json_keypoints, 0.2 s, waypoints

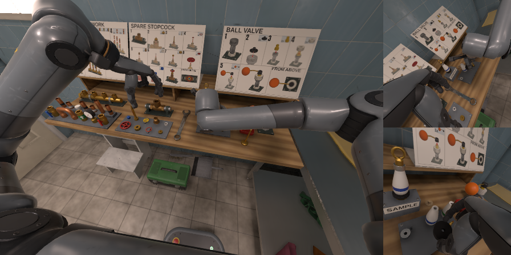R 587 -36 90, 21 17 -96, 56 -83 -3, 22, tips 16 20 123, 26 74 125, 6 44 70, -13 40 63. L 463 202 281, -1 0 -100, -83 56 0, 75, tips 17 -1 123, 28 -92 125, 6 -92 125, -13 -40 67. Camera 130 11 516, 68 9 -73, 13 -99 0
{"right": {"points": [561.7, -56.6, 205.7, 575.3, -18.3, 90.8, 598.8, -53.1, 89.7], "thumb": [16.2, 20.4, 123.4], "index": [26.0, 73.9, 124.8], "middle": [5.6, 43.8, 70.4], "ring": [-13.2, 40.5, 62.6]}, "left": {"points": [464.1, 202.1, 401.4, 423.5, 228.0, 281.7, 502.5, 175.2, 281.2], "thumb": [16.9, -0.8, 123.4], "index": [27.7, -92.3, 124.8], "middle": [5.6, -92.4, 124.6], "ring": [-13.1, -40.2, 67.0]}}

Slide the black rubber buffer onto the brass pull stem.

{"right": {"points": [559.1, -81.3, 255.9, 570.5, -47.0, 140.7, 589.1, -66.8, 139.8], "thumb": [18.2, 24.4, 123.4], "index": [25.0, 69.7, 124.0], "middle": [5.6, 43.8, 70.2], "ring": [-13.2, 41.5, 61.5]}, "left": {"points": [462.6, 201.0, 400.7, 422.7, 227.3, 280.9, 501.3, 174.7, 280.5], "thumb": [17.0, -1.2, 124.0], "index": [28.1, -92.3, 124.8], "middle": [5.6, -92.9, 124.6], "ring": [-13.1, -40.2, 67.3]}}
